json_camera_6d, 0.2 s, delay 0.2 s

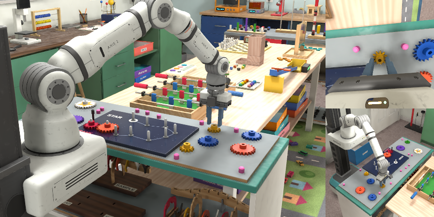R 198 52 1604, 0 94 34, 87 17 -46, 33. Base. Camera 637, 0 -94 -34
{"arm": {"position": [0.198, 0.052, 1.604], "rotation": [0.491, -0.297, 0.819, 0.871, 0.165, -0.463], "gripper": 0.033}, "base": [0.000, 0.000, 0.000]}

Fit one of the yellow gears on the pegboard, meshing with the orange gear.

{"arm": {"position": [0.198, 0.063, 1.608], "rotation": [0.491, -0.296, 0.819, 0.871, 0.165, -0.463], "gripper": 0.033}, "base": [0.000, 0.000, 0.000]}
